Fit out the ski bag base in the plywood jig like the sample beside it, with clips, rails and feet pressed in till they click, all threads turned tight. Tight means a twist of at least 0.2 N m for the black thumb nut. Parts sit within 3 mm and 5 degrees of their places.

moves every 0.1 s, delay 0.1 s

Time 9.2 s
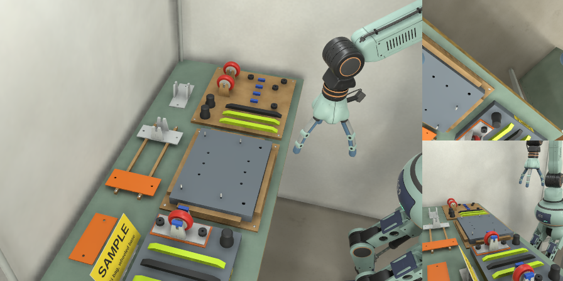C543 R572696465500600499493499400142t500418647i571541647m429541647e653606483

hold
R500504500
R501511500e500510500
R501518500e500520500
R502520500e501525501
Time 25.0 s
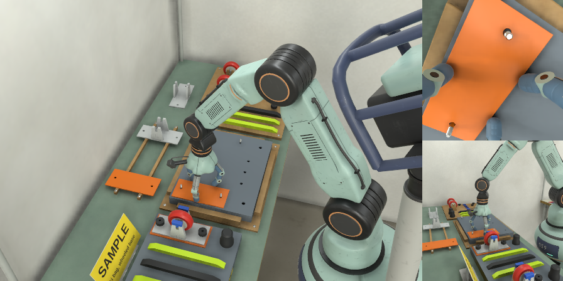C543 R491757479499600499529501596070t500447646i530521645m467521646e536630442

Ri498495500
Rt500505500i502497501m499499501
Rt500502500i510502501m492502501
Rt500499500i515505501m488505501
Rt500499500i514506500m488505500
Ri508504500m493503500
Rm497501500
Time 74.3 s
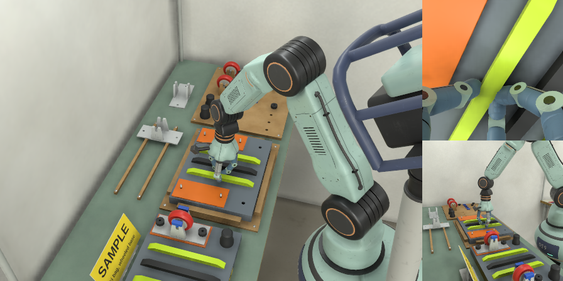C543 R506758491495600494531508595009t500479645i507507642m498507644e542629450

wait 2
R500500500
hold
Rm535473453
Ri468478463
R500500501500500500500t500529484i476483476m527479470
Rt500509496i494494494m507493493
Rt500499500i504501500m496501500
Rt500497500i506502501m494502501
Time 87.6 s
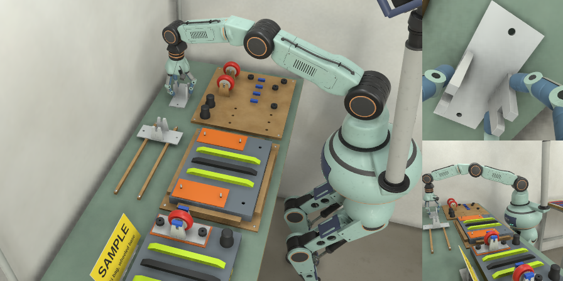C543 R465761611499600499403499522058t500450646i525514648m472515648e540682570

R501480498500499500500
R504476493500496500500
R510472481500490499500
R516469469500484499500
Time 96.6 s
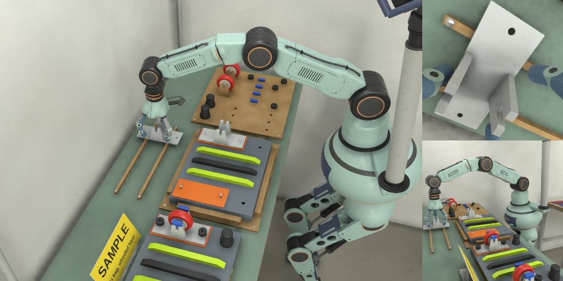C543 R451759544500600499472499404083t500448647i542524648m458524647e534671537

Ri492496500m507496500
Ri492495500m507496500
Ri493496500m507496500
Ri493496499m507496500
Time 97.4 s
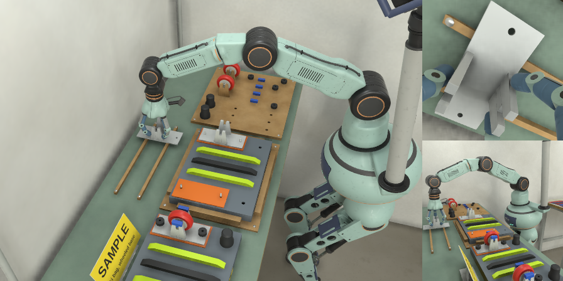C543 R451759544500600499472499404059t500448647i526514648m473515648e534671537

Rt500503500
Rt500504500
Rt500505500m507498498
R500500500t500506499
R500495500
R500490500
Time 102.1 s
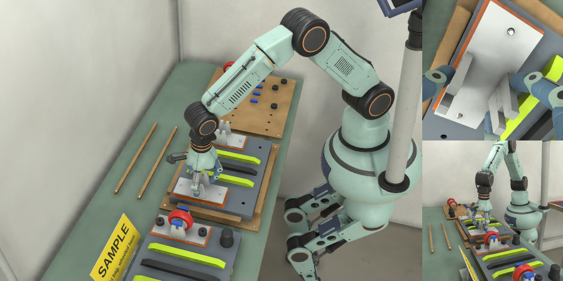C543 R492750477500600503528497596058t500450646i526514649m473515649e557641507

R501504500
R500500500
hold
hold
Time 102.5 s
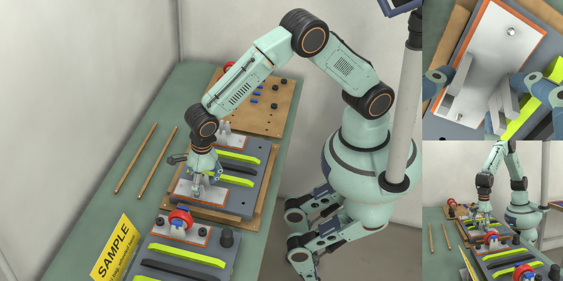C543 R492750477500600503528497596058t500450646i526514649m473515648e557641507

hold
hold
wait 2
R501501500
R501502500500501500500
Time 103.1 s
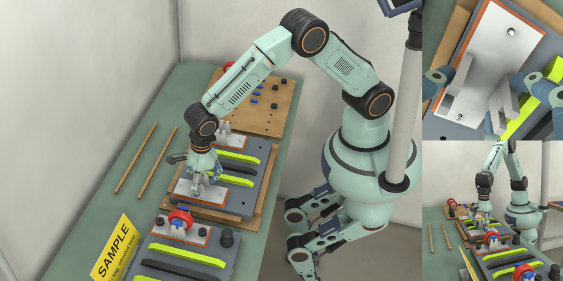C543 R492750477500600503528497596058t500450646i526514649m473515648e557641507

R501502500
R500502500
hold
hold
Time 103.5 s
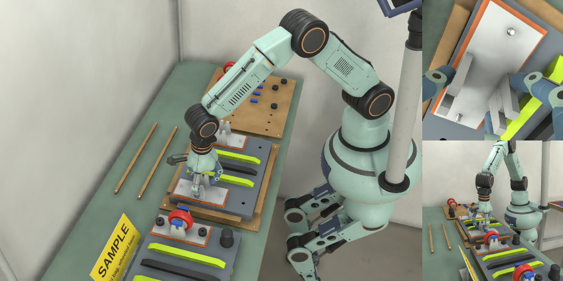C543 R492751477500600504529497596058t500450646i526514649m473515648e557641507

Rt500494500i501501500m498501500
Rt500485499i508505501m491505501
Rt500485498i509505501m491506501
R500501500t500489499i508505501m492505501
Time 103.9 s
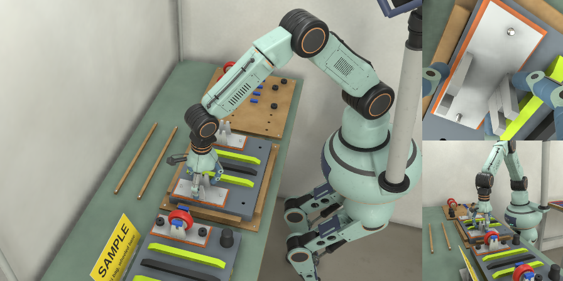C543 R492751477500600503529497596071t500440646i530517649m468518649e557641507

Rt500497501i505503499m495503499
Ri504503498m496502498
Rt500499501i504503498m496502498
Rt500499501i505503498m496503498
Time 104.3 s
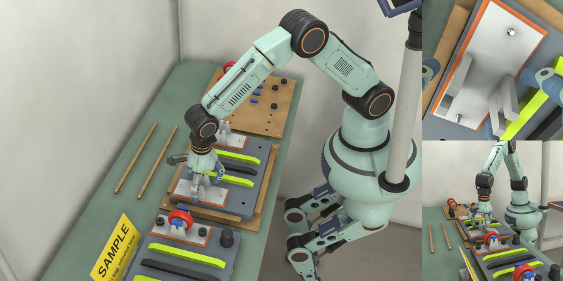C543 R492751477500600503529497596085t500434646i536521648m462522648e557641507

Ri505503499m497502499
hold
hold
hold
R500492500t500513500i495497500m505497500
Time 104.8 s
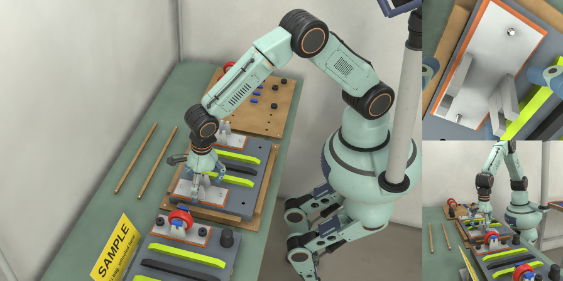C543 R492751477500600503529497596093t500433647i542524647m458524647e557641507

R500483500t500519500i490494500m510494500
R500475500t500517500i490494500m510494500
R500472500t500511500i489494500m511494500
R501480501t500507500i489493500m511494500
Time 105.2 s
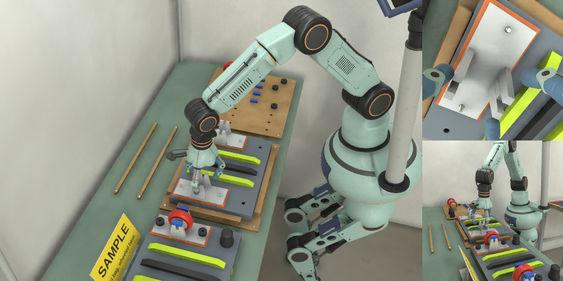C543 R492745477500600503529497596070t500450647i534520647m466520647e559639508

R502488503500498499500t500503500i496498499m504498499
R506490511499493500500t500509498i490494496m510494496
R512489521499488500500t500505500i496498500m504498500
R521489535499480500500t500512500
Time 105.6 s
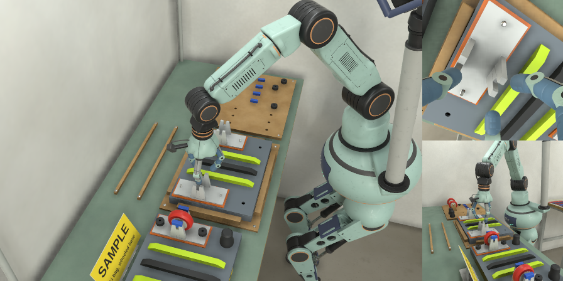C543 R493738479500600503524497597050t500458647i524514646m476514646e563635510

R528490546498473500500t500511501
R531493551497470500500t500511500
R532496552498470499500t500505498i492495497m508495497
R531499551499470499500t500503500i500500499m500499500
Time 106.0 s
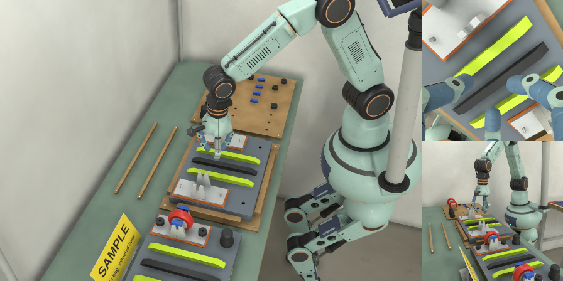C543 R504734497498600499488501599037t500471647i522513647m478513647e575625520

R531501551499469499500i502501500m498501500
R531502551499470498500
R531502551499469498500
R531504551499469497500
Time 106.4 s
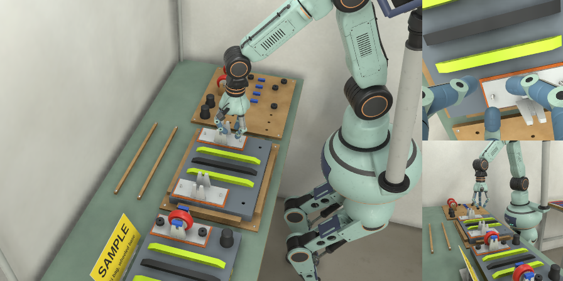C543 R518734520500600496445503584034t500474647i521512646m478512646e587619528

R531505551499469497500
R530506551499469497500
R530507552499469497500
R528508552500470497500
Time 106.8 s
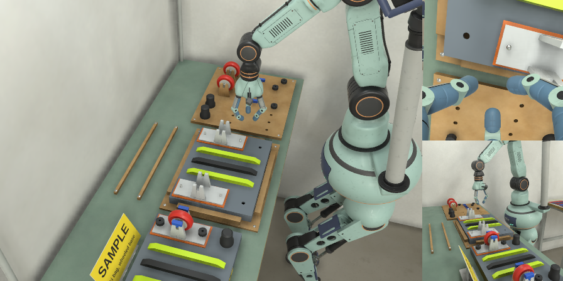C543 R531736542504600494414507550035t500474647i522513646m478513646e593617532

R526509552501470497500
R525511553501470497500
R526513553501470497500
R528516550501471497500
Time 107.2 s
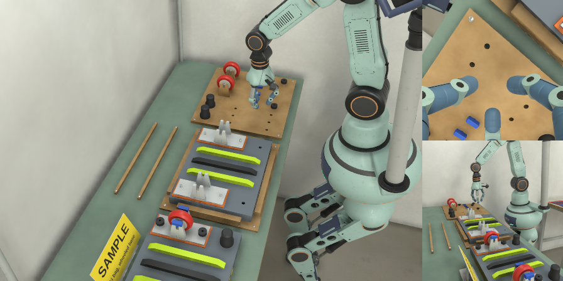C543 R543740565509600497401510507035t500474647i522513646m478513646e592618536

R531519546501472497500
R527522536501477498500
R521523526502483498500
R512518515502489499500
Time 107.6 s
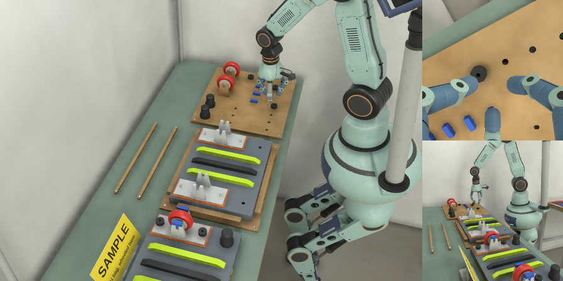C543 R556748584512599501406512468035t500474647i522513646m478513646e588620544

R504512506
R501511501
R500510500
R499506500
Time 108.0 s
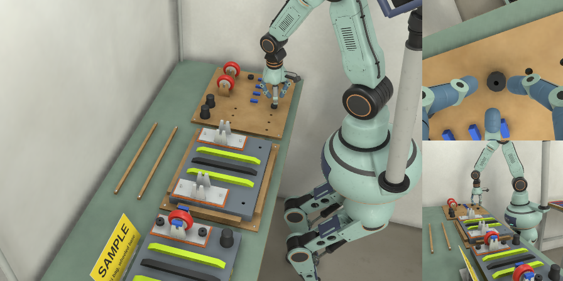C543 R559754588513599504410513459035t500474647i522513646m478513646e585622548

hold
hold
R500506500
R500512500
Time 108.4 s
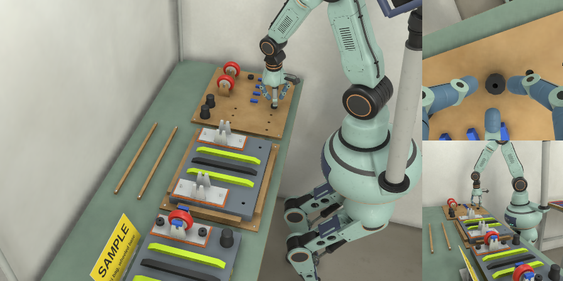C543 R559756588513599504410514459035t500474647i522513646m478513646e584623549

R499515500499499500500
R499515500
R500510500
R500505500
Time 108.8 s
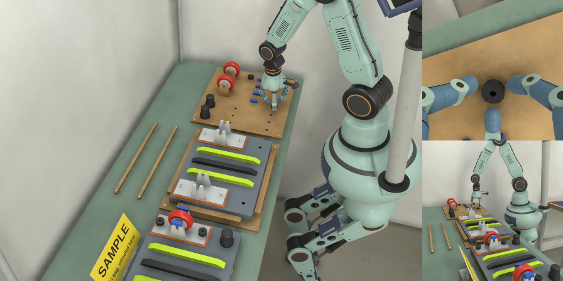C543 R559762588513599504410513458035t500474647i522513646m478513646e580625552

R500502500
hold
hold
Rt500506499i496498500m504498500
Rt500506499
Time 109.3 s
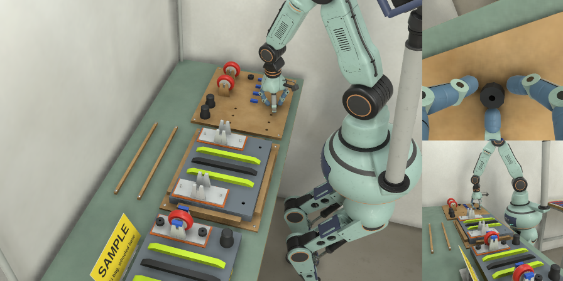C543 R559763588513599504410513458035t500474647i522513646m478513646e579626553

Rt500505500i496498500
Rt500504500i496498500m504498500
Rt500504500i496498500m504498500
Rt500504500i496498500m504498500
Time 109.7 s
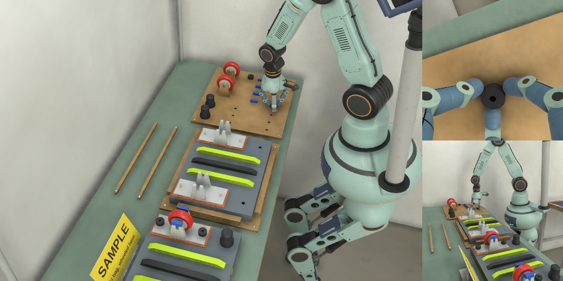C543 R559763588513599504410513458025t500481646i518510646m482511646e579626553

Rt500502499i496498498m503498498
Rt500508496i489493494m511493494
Rt500514493i482489489m518490490
Rt500515492i481489488m519489489
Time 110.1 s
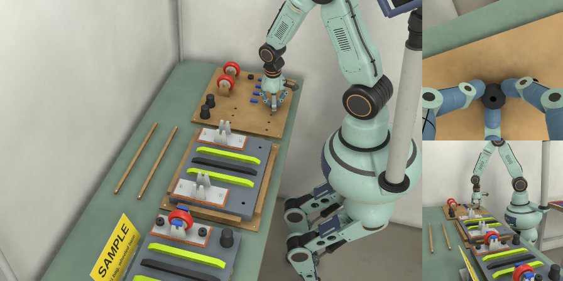C543 R559763588513599504410513459020t500483646i516509646m484509646e579626553

hold
R500496500m518490490
R500492500
R499491499500499500500
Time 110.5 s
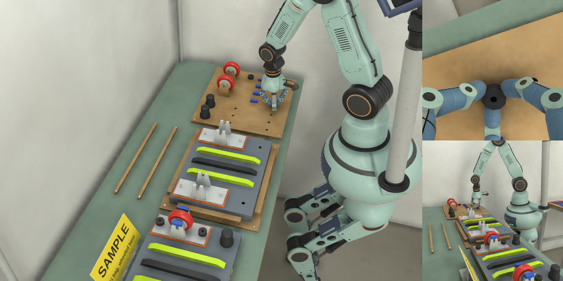C543 R559762588513599504410513458019t500484645i516509646m484509646e579626553

R497490497500495500500
R490485490500485499500
R484481482500474499500
R480481475500465500500
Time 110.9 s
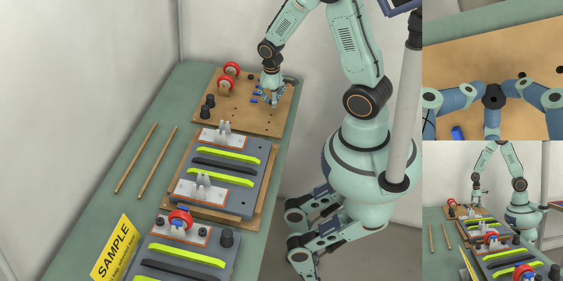C543 R556756585513599506418514445019t500484645i516509646m484509646e582623548

R479483471500460500500
R479485469499459500500
R480487467499458500500i481488488m518491489
R482489466500458500500
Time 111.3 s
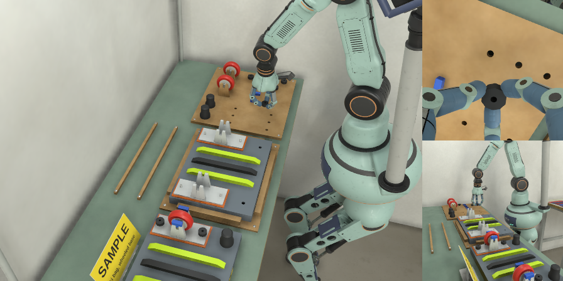C543 R547749573507599512464514408019t500484645i516509646m484509646e588619539

R483490465500458500500
R484491465499458500500
R485491466499457500500
R483493467499457500500
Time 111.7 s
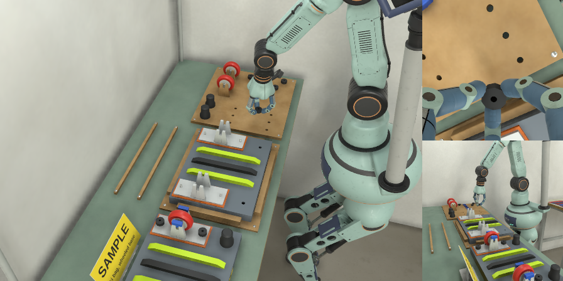C543 R539745557499599515526515405019t500484645i516509646m485509645e594617533

R481494467499457500500
R479496467499458500500
R480498468499459500500
R480501468499460500500
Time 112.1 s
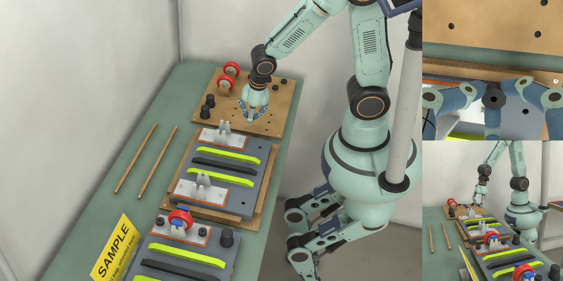C543 R531742543490599511579514440019t500484645i516509646m485509645e595616531

R482504471499463500500i480489488m518492490
R487507479499473501500
R493508489499486501500
R498507496499494500500
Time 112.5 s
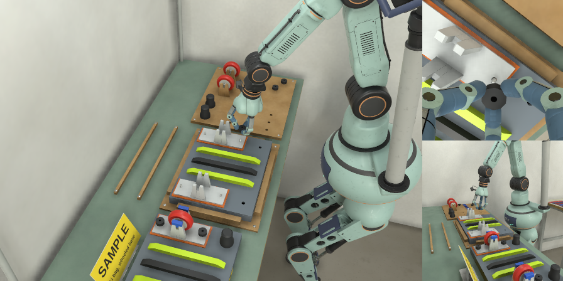C543 R524744532486599505597514482019t500484645i516509646m485509645e591617530

R499505498
R499508499
R500511500500500500500
R500508501
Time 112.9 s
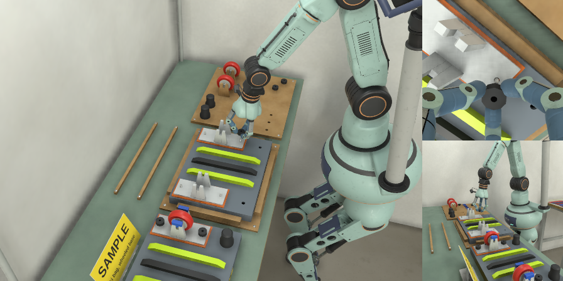C543 R524748531486599504598514486019t500484645i516509646m485509645e588619529

hold
hold
hold
R500501499501500499500
R499502499501500498500
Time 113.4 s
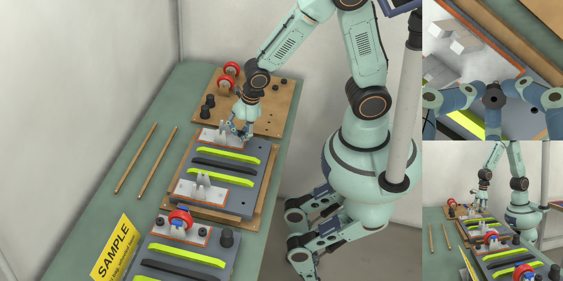C543 R524749531486599504598514486019t500484645i516509646m485509645e586619529

R499504499501500498500
R499505500
R500505500
R500505500
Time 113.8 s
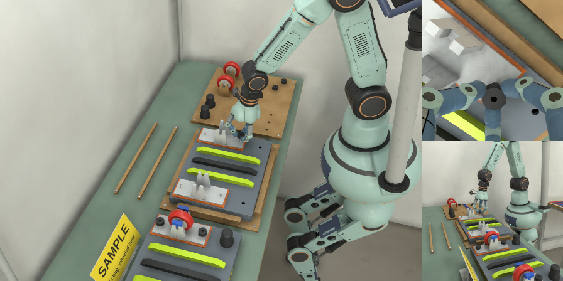C543 R523751531489599505598512486019t500484645i516509646m485509645e584620529

R500505500
R500505500i480490488m517491491
R500504500
R500503500
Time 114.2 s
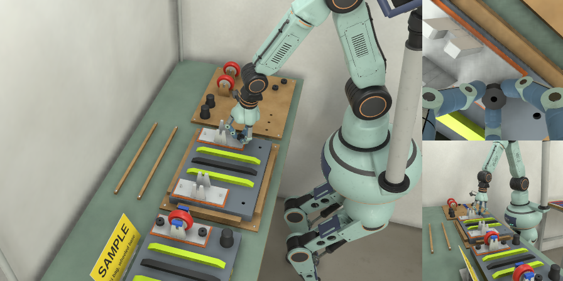C543 R523753531489599505598512486019t500484645i516509646m485509645e582621529

hold
hold
hold
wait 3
Rt501513494i480488488m518491490
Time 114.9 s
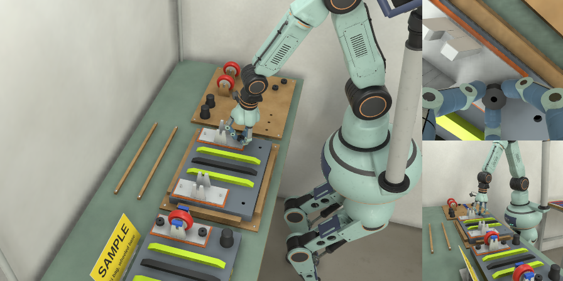C543 R523754531489599505598512486019t500484645i516510646m484509646e581621529

hold
R500500500500503500500
R500500500498516501500
R500500500496532502500
R500500501495545502500t501508496i485493492m511494494
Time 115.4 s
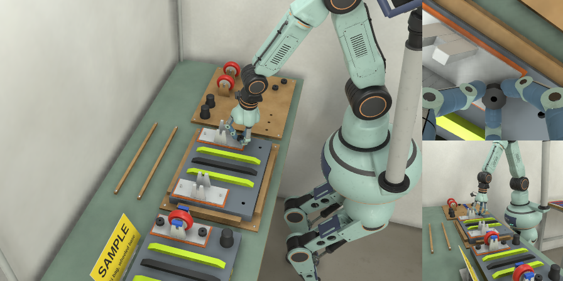C543 R523754531489599505594512469019t500484646i516509646m485510646e581621529

R500500501494553502500t501508496
R501500501494556503500t501510495i483492491m514493493
R501500501494556503500t501512494i481491489m516491491
R501500500494557503500t501513493i480490488m518490490
